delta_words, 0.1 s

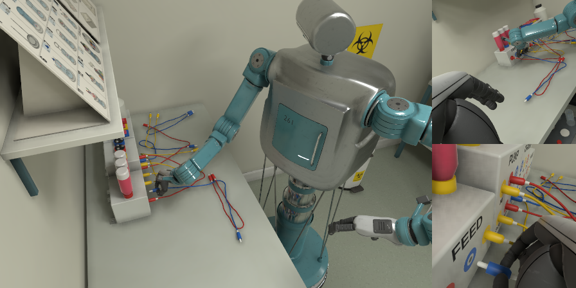R -238 933 831, -48 85 -20, -29 6 96, 2, tips 17 34 106, 18 56 108, 6 46 62. L 373 727 497, -9 92 37, 98 15 -15, 96, tips 15 12 123, 21 -106 124, 4 -106 125. Base. Camera 978, 0 64 77, 100 0 0

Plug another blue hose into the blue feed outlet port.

R right 0 close 2t501509495i502490494m500500500 L right 0 B500500500
